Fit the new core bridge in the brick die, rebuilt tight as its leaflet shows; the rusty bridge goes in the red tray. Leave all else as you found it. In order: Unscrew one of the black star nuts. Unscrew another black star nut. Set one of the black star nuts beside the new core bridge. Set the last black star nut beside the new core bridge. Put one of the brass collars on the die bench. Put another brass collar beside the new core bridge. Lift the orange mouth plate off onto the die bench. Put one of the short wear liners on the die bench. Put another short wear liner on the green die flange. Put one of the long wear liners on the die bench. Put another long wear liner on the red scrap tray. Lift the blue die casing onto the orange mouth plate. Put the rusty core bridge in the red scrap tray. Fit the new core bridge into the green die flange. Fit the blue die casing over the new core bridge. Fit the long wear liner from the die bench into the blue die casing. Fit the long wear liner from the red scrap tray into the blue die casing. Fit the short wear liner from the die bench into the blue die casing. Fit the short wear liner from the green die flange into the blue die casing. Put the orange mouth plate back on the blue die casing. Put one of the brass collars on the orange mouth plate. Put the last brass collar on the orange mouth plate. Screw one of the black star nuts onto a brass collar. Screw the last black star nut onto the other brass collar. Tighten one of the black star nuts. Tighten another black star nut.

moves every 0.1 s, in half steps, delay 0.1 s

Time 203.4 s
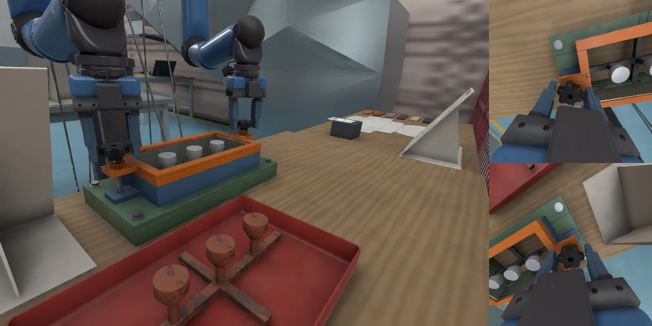C521 R446539354500600500428500431054e386489407 L501539422500600500422500437054e456490488

R500500500500400500500 L500498500498394501500
R500500500498400501500 L500498500498396501500
R500498500498400501500 L500500500500396500500
R500498500500400500500 L499500498500394500500
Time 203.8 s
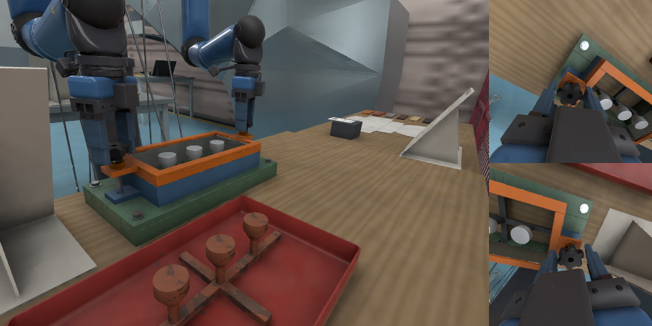C521 R446539354500600499496499400054e385489407 L501539422500600500491500400054e456490488

R500500500500402500500 L499500498500394500500
R500500500500424500500 L500500500500394500500
R500500500500464500500 L500500500500394500500
R500500500500492500500 L500498500500396500500
